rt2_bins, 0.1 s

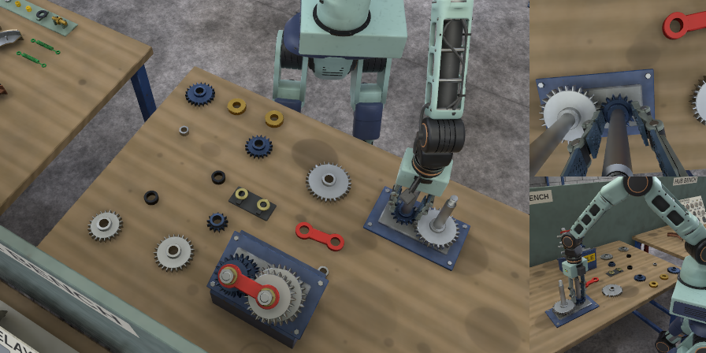R 521 156 67, 0 0 -100, -28 -96 0, 46. Base. Camera 1111 -132 1131, -52 -3 -85, -6 100 0

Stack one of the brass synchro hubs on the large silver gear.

0 120 128 134 128 128 128 170 128 128 128
